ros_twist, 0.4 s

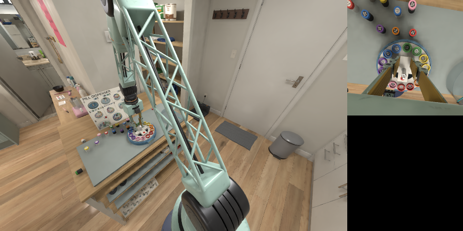R 720 -115 79, 0 0 -100, 3 -100 0, 39. Base. Camera 41 150 746, 55 -54 -64, -70 -71 0

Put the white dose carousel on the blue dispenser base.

twist: {linear: {x: 0.000, y: 0.000, z: -0.007}, angular: {x: 0.00, y: 0.00, z: 0.00}}
gripper: {position: 0.052}
cmd_vel: {linear: {x: 0.000, y: 0.000}, angular: {z: 0.000}}
